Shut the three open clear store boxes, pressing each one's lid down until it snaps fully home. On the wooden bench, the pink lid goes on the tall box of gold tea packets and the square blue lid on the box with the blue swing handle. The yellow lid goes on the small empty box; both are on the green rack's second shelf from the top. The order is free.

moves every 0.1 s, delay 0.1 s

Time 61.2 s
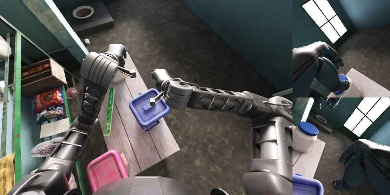C569 R512611312497597525476475594047t515516624i521578625m504579625r488578622e610586264 L471591327500594533501533406042t515481624i521425625m504424625r488423622e423625257 E500569

R514452526510512503500t501516498i500492499m500497499e498481506 L508488499505500500500e497494506
R514456525509511503500t501500500i500499500m500499500 L507489499505500500500e493492507
R512460523508510502500t500508499i500495500m500496500 L506490499505500500500e491492507
R509470517507508501500t499493501i500503501m500500501 L505492499e495494505
R506479511505506501500 L503495499502500500500e498496503
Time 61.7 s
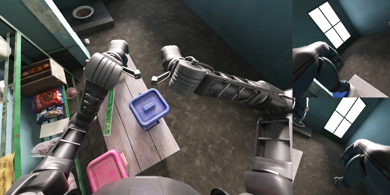C569 R519588325499592540495460592036t515523624i521573625m504575625r488577621e609578267 L475585327499591541501541409044t515482624i521424625m504424626r488423622e421621260 E500569

R504489506i500503500m500501500 L502497500
hold
hold
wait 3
R500499500
R500496500e500497500 L500497500e499497499
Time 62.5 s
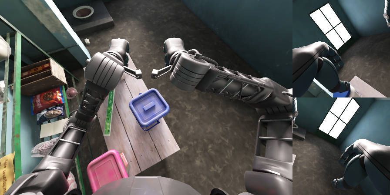C569 R520584327500591542499458591043t515518625i521576625m504576625r488577621e608576268 L475584327499591542501542409044t515482624i521424625m504424626r488423622e421620262 E500569

R500492500e500492500 L500493500e499493499
R500488500e500488500 L500488500e499489499
R500486500e500485500 L500485500e499486499
R500481500e500481500 L500481500e499481500
R500478500e500478500 L500477500e499478500
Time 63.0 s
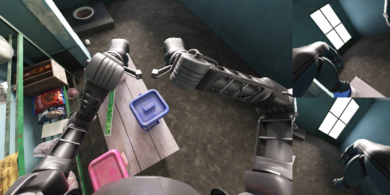C569 R520584327500591542499458591043t515518625i521576625m504576625r488577621e608576268 L475584327499591542501542409044t515482624i521424625m504424626r488423622e421620261 E500569

R500474500e500475501 L500474500e500476501
R500471500e499474501 L500471500e502474503
R500472500e499475501 L500472500e501475502
R500474500e499476501 L500474500e500476501
R500477500e500476500 L500477500e499477499
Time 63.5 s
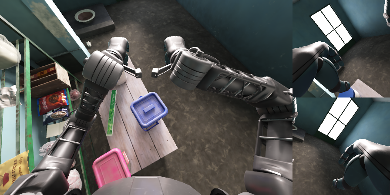C569 R520583327500591542499458591043t515518625i521576625m504576625r488577621e608575268 L475583327499591542501542409044t515482624i521424625m504424626r488423622e422619262 E500569

R500476500e500476500 L500476500e500477500
R500477500e500477500 L500477500e499478499
R500477500e500477500 L500477500e499478499
R500477500e500476500 L500477500e499477499
R500476500e500475500 L500476500e499476500
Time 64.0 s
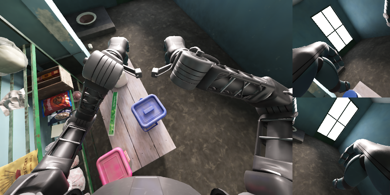C569 R520583327500591542499458591043t515518625i521576625m504576625r488577621e608574268 L475583327500591542501542409044t515482624i521424625m504424626r488423622e422618262 E500569

R500476500e500475500 L500475500e500476500
R500475500e500476500 L500475500e500476500
R500476500e500476500 L500476500e499477499
R500476500e500476500 L500477500e499477499
R500477500e500476500 L500476500e499477500
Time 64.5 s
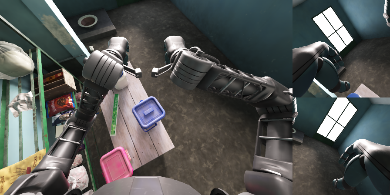C569 R520583327500591542499458591043t515518625i521576625m504576625r488577621e608575268 L475583327500591542501542409044t515482624i521424625m504424626r488423622e422619262 E500569

R500477500e500477500 L500476500e500477500
R500477500e500476500 L500476500e500477500
R500476500e500476500 L500476500e500477500
R500475500e500476500 L500476500e500477500
R500477500e500477500 L500478500e499478499
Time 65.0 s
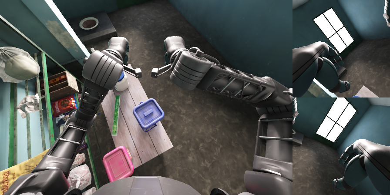C569 R520583327500591542499458591043t515518625i521576625m504576625r488577621e608575268 L475583327499591542501542409044t515482624i521424625m504424626r488423622e422619262 E500569

R500478500e500477500 L500478500e499478499
R500477500e500477500 L500477500e499477500
R500477500e500477500 L500476500e499477500
R500477500e500477500 L500476500e500477500
R500477500e500477500 L500477500e500478499
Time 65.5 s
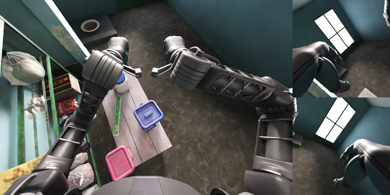C569 R520583327500591542499458591043t515518625i521576625m504576625r488577621e608575268 L475583327500591542501542409044t515482624i521424625m504424626r488423622e422619262 E500569

R500476500e500476500 L500477500e500477500
R500477500e500477500 L500477500e499477500
R500477500e500477500 L500477500e499477500
R500478500e500477500 L500478500e499478499
R500480500e501478499 L500480500e499479498
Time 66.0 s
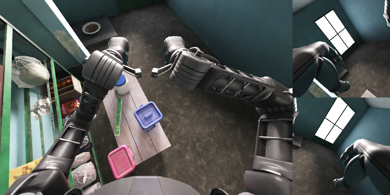C569 R520583327500591542499458591043t515518625i521576625m504576625r488577621e608575268 L475583327499591542501542409044t515482624i521424625m504424626r488423622e422619262 E500569

R500483500e501479499 L500483500e498481496
R500487500e501484499 L500487500e498485497
R500491500e500490500 L500491500e499490499
R500495500e500496500 L500495500
R500497500
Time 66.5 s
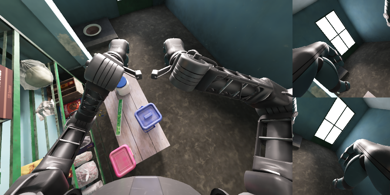C569 R520585327500591542499458591043t515518625i521576625m504576625r488577621e608576268 L475585327499591542501542409044t515482624i521424625m504424626r488423622e421620261 E500569

hold
hold
hold
hold
Le514509496
L501499500e528516491
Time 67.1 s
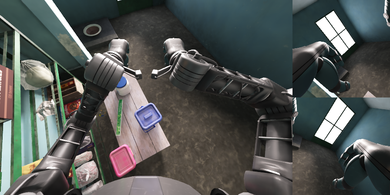C569 R520585327500591542499458591043t515518625i521576625m504576625r488577621e608576268 L475585327499591542501542409044t515482624i521424625m504424626r488423622e421620261 E500569

Le536519488
L501499500501500500500e535516487
Le536515486
Le535511486
L500499500500500500500e524506490
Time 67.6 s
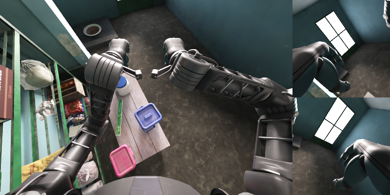C569 R520584327500591542499458591043t515518625i521576625m504576625r488577621e608576268 L475584327500591542501542409044t515482624i521424625m504424626r488423622e437628256 E500569

Le510502496
L499500500
hold
hold
hold
B500501502
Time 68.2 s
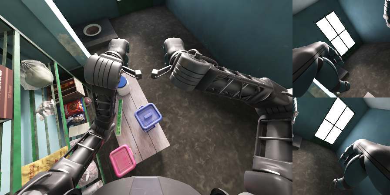C569 R520584327500591542499458591043t515518625i521576625m504576625r488577621e608576268 L475584327500591542501542409044t515482624i521424625m504424626r488423622e443630253 E500569

B500501507
R499500500 B500500513
B500499520
B499499525
B499500531
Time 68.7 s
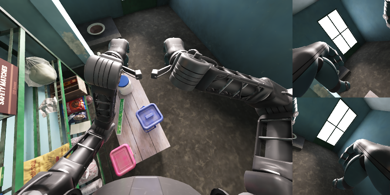C569 R520584327500591542499458591043t515518625i521576625m504576625r488577621e608576267 L475584327500591542501542409044t515482624i521424625m504424626r488423622e443630254 E500569

B499500537
B499499543
B498499548
B498500553
B498500557
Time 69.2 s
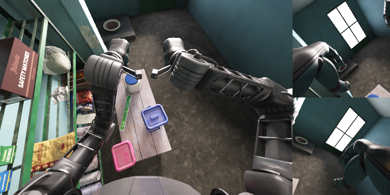C569 R520584327500591542499458591043t515518625i521576625m504576625r488577621e609576266 L475584327500591542501542409044t515482624i521424625m504424626r488423622e444630254 E500569

B497499562
L500500500 B497499567
B497499571
B497500575
B496500578
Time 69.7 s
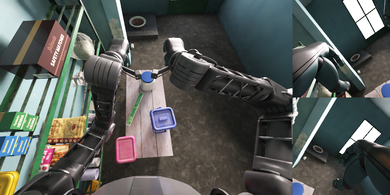C569 R520584327500591542499458591043t515518625i521576625m504576625r488577621e610576265 L475584327500591542501542409044t515482624i521424625m504424626r488423622e444630255 E500569

B496500581
B495500584
B495501587
B495501589
B496501590
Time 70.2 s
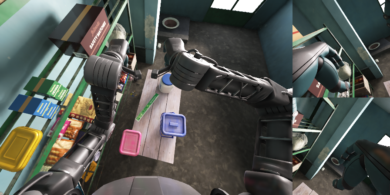C569 R520584327500591542499458591043t515518625i521576625m504576625r488577621e610576265 L475584327500591542501542409044t515482624i521424625m504424626r488423622e445630255 E500569

B496501592
B495502593
B495502594
B495503593
B496503593
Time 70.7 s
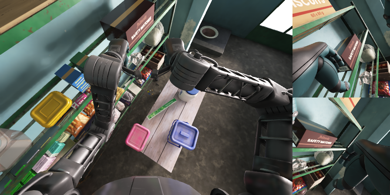C569 R520584327500591542499458591043t515518625i521576625m504576625r488577621e608576268 L475584327500591542501542409044t515482624i521424625m504424626r488423622e443630253 E500569

B496503592
B496503592
B496503590
B496503589
B497503586
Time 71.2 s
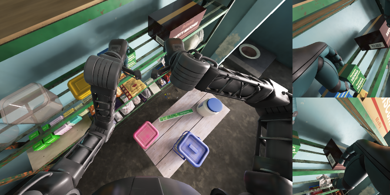C569 R520584327500591542499458591043t515518625i521576625m504576625r488577621e610576265 L475584327500591542501542409044t515482624i521424625m504424626r488423622e445630255 E500569

B498504584
B498504580
B498503577
B498503574
B499503571
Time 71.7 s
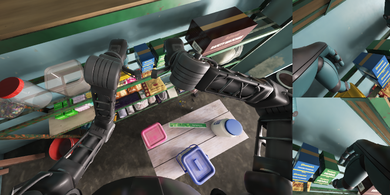C569 R520584327500591542499458591043t515518625i521576625m504576625r488577621e610576265 L475584327500591542501542409044t515482624i521424625m504424626r488423622e445630255 E500569

B499503566
B499502561
B499502556
B500502552
B500502547
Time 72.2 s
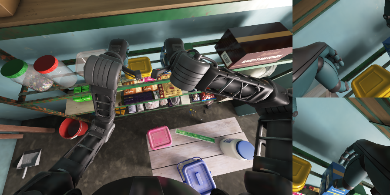C569 R520584327500591542499458591043t515518625i521576625m504576625r488577621e609576266 L475584327500591542501542409044t515482624i521424625m504424626r488423622e444630254 E500569

B500501541
B500501535
B500501530
B500501525
B500501518
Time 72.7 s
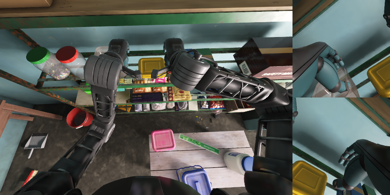C569 R520584327500591542499458591043t515518625i521576625m504576625r488577621e609576267 L475584327500591542501542409044t515482624i521424625m504424626r488423622e444630254 E500569

B500500512
hold
hold
hold
hold
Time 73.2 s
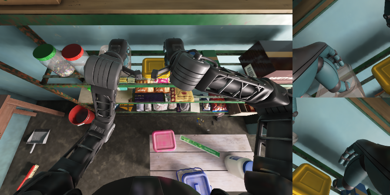C569 R520584327500591542499458591043t515518625i521576625m504576625r488577621e608576268 L475584327500591542501542409044t515482624i521424625m504424626r488423622e443630253 E500569

R507501502499501501500t500503500i500498500m500498500r500498500 L505500502499499500500t500497500i500502500m500503500r500503500e500496504
R516501505498502502500t500513500i500488500m500488500r500488500 L511501504498497501500t500487500i500512500m500512500r500512500e499492510
R530503509495504504500 L521502509495494501500m500512500r500512500e498484519
R539506513494505505500t500511500i500488500m500488500r500488500 L528505513494493501500t500489500i500512500m500512500r500512500e498477525
R539513518494505505500t501508498i500495499m500498499 L527512518494493501500t501492498i500505499m500503499e494478523
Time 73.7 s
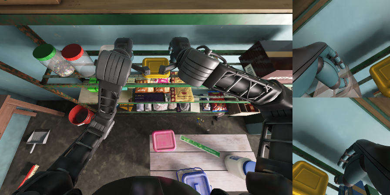C569 R526585329499592540502460592025t515527625i521567626m504567625r488568622e612576265 L479585328497592539504539408025t515473625i521433625m504433626r487433622e443626257 E500569

R531522522495503504500t500503500i500497500m500497500 L521522522495494501500t500498500i500503500m500503500e495487513
R517533525497502503500t501509497i500494498m500497499 L512534525t500492498i500505499m500504499e493498502
R508541528499501501500t500499501i500499501m500498501 L506541527499499500500t501483494i499511497m500507498e482502498
R501545528t501507498i500496499m500498499 L501545528t500497499i500502499m500502499e469498502
R499542526t500496502i500502501m500500501 L498542527t499507502i500496501m500498501e464492506
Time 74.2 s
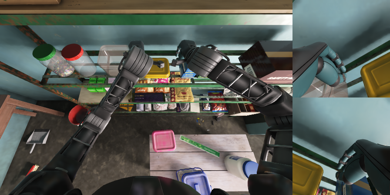C569 R539600341495594533509468594009t515536624i521559625m504561625r488562622e618581258 L488600341493594532511533406000t516457621i521445623m504443624r487439622e438621263 E500569

R500532520t500496501 L498533521e471490507
R500521513 L499521513500500499500e480491505
R500510506 L500510506m500499500e490494503
hold
hold
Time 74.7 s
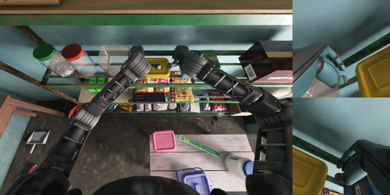C569 R539612349495594533509467594013t515533625i521560625m504561626r488561622e615586259 L488612349493594532512533406013t515467624i521439625m504439625r487439622e426617265 E500569

hold
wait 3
R501500500
hold
R501500500
hold
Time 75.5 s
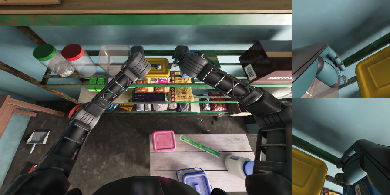C569 R539612349495594533509467594013t515532625i521560625m504561626r488561622e615586259 L488612349493594532512533406013t515467624i521439625m504439625r487439622e426617265 E500569

hold
R500509500 L500509500
R500518500 L500518500
R500524499 L500524499
R499523499 L500523500
R499522500 L500522501
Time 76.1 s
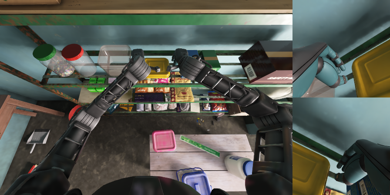C569 R539617349495594533509467594013t515532625i521560625m504561626r488561622e615588258 L488617348493594532511533406013t515467624i521439625m504439625r487439622e426619263 E500569

R498519500 L500519500
R496512500 L503512500
R493505500 L506505500
R493501500 L508501501
R493500499 L507500500
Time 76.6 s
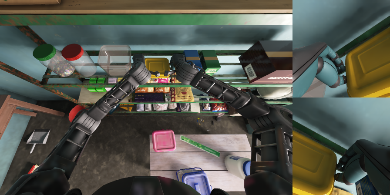C569 R538625349495594533510467594013t515532625i521560625m504561626r488561622e614592258 L489625349493594532512533406013t514467624i521439625m504439625r487439622e426622261 E500569

R493501499 L507500499
Rt501500500i501500500 Lt502501501
Lt503501501
Li502500501
Lt504501500
R494497498t502500500 L505497499
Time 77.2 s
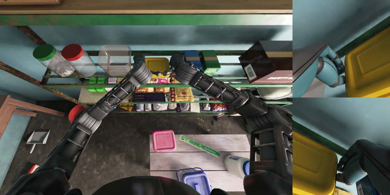C569 R537625349496594534510467594013t514533624i520561625m504561626r488561622e613592259 L489625349493594532512533406013t513467625i520439626m504439625r487439622e426622261 E500569

R495492498i502500500 L505491498t504501500
R495482497501499501500e501491503 L505481498t504501500
R495470497502499501500t503500500 L505470497502502499500e501489510
R495461496503498500500 L505462496503501500500i502500499
R494458495503498500500 L505457495504501500500t504500501
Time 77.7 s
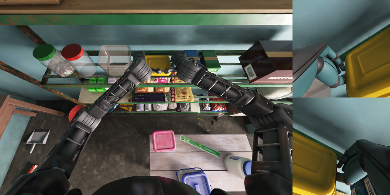C569 R538617349496594535511466593013t514533624i521561626m504561626r488561622e614589259 L489617348493594534512534407013t515467624i521440626m504439625r487439622e426620263 E500569

R495457494t502499500 L506457494503501500500
R495456494503499501500i501499499 L506456494503501499500
R494458494503499501500e501484504 L505457495503501499500
R494461495503499501500 L505460495503502499500t503500500i501500500
R494467496502498500500 L505468496502502500500i500500501
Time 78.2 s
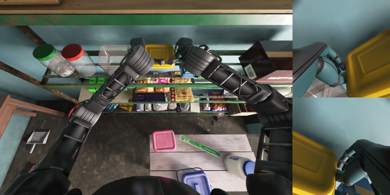C569 R538597347496592540511461591013t515533624i521561625m504561626r488561622e615583260 L489596346493592538512539409013t515467625i522439625m504439625r487439622e429613268 E500569

R494477496i501498500 L505477496502501500500
R494487497t503499501 L506487497
R494494498 L505493498i500500499
Ri501498500 L505497499t504500499
Rt503500500
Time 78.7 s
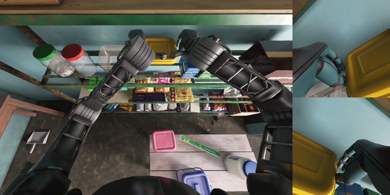C569 R538589346496591541510460591014t515532625i521561625m504561626r488561622e615579261 L489588346493591540512541410013t514467625i521439625m504439625r487439622e430609271 E500569

R495499498 Li501500500
R494499498 L504499499e499497502
R489499498501499501500 L499499499t502498500m500501500e493496502
R481499499 L492499499500501500500t501493498i500503499m500502499e486496501
R469500499500498501500 L479500499t502489497i500505498m500503499e479499497
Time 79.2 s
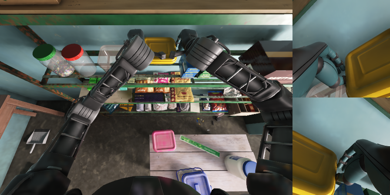C569 R537589346496591541510459591013t515532625i521561625m504561626r488561622e615579262 L489588346493591540512541410013t515467624i521439625m504439625r487439622e429608272 E500569

R458501499500498502500i501499500 L469500499500501501500
R450501498 L461500499t502495499
R447502498500499502500t503501500e462501525 L458500498499501501500t501499500i501503499
R447501499e459500524 L457499499t501501501i501503500
R447501499500498502500e460499521 L457500499499501501500t501502501i501502500m500499500
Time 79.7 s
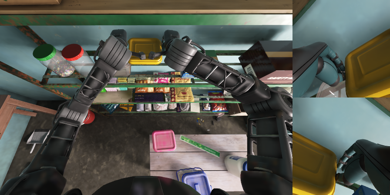C569 R517590346494591541511460591013t515532625i521560626m504561626r488561622e602580271 L469588345491591540512541409002t515458622i520441624m504442624r487439622e415610268 E500569

R446500498e458499519 L457500499t501504501i501501500
R446500498500498502500e457498517 L457500498500501501500t501504501m500498501
R446501498e455498515 L457500499500501501500t501504501i501500500
R448501498500499502500i501500500e457498512 L458500499t501504501
R452503498 L462502499499502501500t501504501
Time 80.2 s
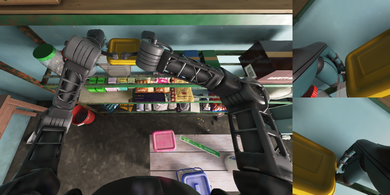C569 R496590346492591541511460591013t515532625i521560626m504561626r488561622e583580280 L448588345489591540512541409005t514461622i520441625m504440625r487439622e399611260 E500569

R460504498500499502500 L469504499t501504501i501499500
R474507498 L483508499500501501500
R487510498 L496511499t501503501m500499500
R494510500 L503510500t501502501
R494507501i500500499 L503508501t501501501i501500501
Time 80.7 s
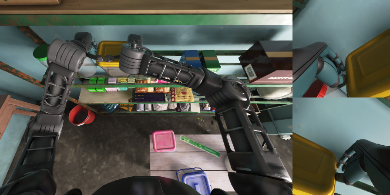C569 R481594346491591540512461591013t515532625i521561626m504561626r488561622e570581282 L433591345487591539511540409009t514464623i520441625m504440625r487439622e390612252 E500569

R491503503 L500504504t502500500i501501500m500501500
R490501504t503501499 L499502505
R490500505500499500500 L498501506500501499500i501500500
R491500504499499500500 L499502504499501499500t501502501
R492501502498499499500t503501500 L501504503498501498500m500499500
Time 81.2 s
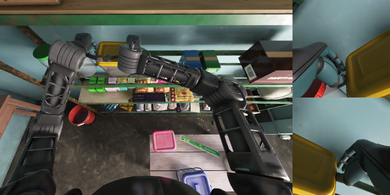C569 R479596348491591540512461591013t515533624i521561625m504561626r488561622e568582282 L431593347488591539511540409008t514463623i520440625m504440625r487439622e390612251 E500569

R494501500498499498500t502502500m500499499 L502505501498501497500
R495502499497498498500t501507499i500498500m500498499 L503506501497501497500t501502501
R495502499497498498500t502511497i500496499m500497498 L504506500497501497500
R496501498497499499500 L504505499
R496500496498499499500t502504499m500499500 L503505497498501498500
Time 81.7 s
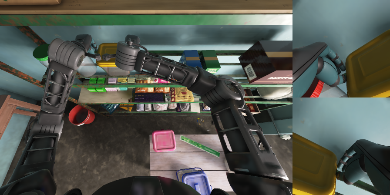C569 R478597349494593536510465593005t515540622i520560625m504558624r488561622e565581282 L431596348491593535513536407010t513465624i520440625m504439625r487439622e390613251 E500569

R495501494498499499500t501499501i501498500m500501501 L503504495498502498500t502502500
R496501494t500497501i501499500 L503505495
R496501495t500496501m500501500 L504505496499501499500
Rt500495501i501499500m500501500
Li500501500
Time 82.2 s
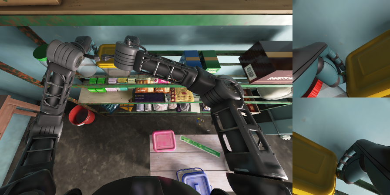C569 R478598347496594534510466594006t514539623i520561625m504559625r488561622e564581282 L431597347493594534513535407010t514464623i521439626m504439625r487439622e390613250 E500569

Rt501496501i501499500 L504504498
Rm500501500
R499501498t501497501i501500500 L501503498t502503501m500499500r500499500
R504501497t501494501i501502500m500504500r500503500e508497500 L496503498t502506501i501498500m500497500r500497500
R507496497502498500500t501491501i501505500m500506501r500505500 L493498498502503499500t502509501i501495500m500494500r500494500
R507487498507496499500t501492501i500505500m500506501r500506500 L493488498506506497500t501508501i501495500m500494500r500494500
